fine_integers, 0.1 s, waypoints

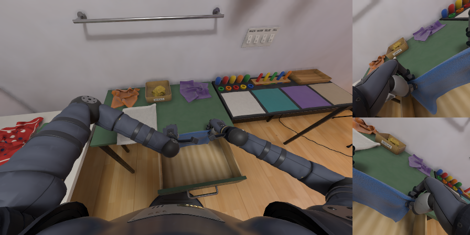R 490 -190 864, 18 17 -97, 97 15 21, 5, tips 15 34 125, 21 54 127, 4 54 126, -13 48 122, -28 49 109. L 459 4 864, 23 -10 -97, -97 -14 -21, 3, tips 16 -34 125, 23 -52 126, 4 -53 126, -13 -47 122, -27 -49 109. Base. Head 0 52. Camera 125 0 1457, 62 0 -79, 0 -100 0
48977,-19033,86442,19982,23562,3848,499,1530,3377,12472,2099,5366,12660,420,5384,12644,-1305,4794,12203,-2772,4906,10882,45906,380,86368,-22939,20065,-3702,279,1633,-3443,12463,2252,-5163,12609,382,-5281,12598,-1269,-4726,12169,-2737,-4914,10907,0,0,0,-7,9075

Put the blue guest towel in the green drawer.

49231,-19098,84604,18658,22355,6065,61,1930,7177,10672,1884,2902,11541,486,4102,11967,-1270,4744,12120,-2719,4879,10967,46070,405,84541,-21343,18971,-5532,0,1931,-7107,10735,1827,-2839,11493,511,-4250,12057,-1265,-4717,12166,-2724,-4951,10907,-75,-1,10,160,9022
